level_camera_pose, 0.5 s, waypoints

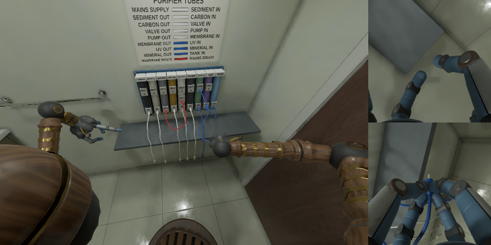R 244 668 507, 26 69 67, -37 72 -59, 8, tips 0 -13 179, 13 0 179, 0 15 180, -15 0 180. L -532 608 511, 21 94 28, 7 27 -96, 24, tips 0 22 179, 146 0 158, 0 -22 179, -146 0 157. Base. Head 15 44. Camera 1586, 0 70 72, 100 0 0
R561667377526569567463572441008t500500500i500500500m500500500r500500500 L367652378521594528507527404024t500500500i500500500m500500500r500500500 B500500500 E500500

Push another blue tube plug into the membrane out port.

R558640383513554583524580445000t500520487i470500479m500469479r531500479 L367652378522593528507527404024m500499500r501500500 E499500
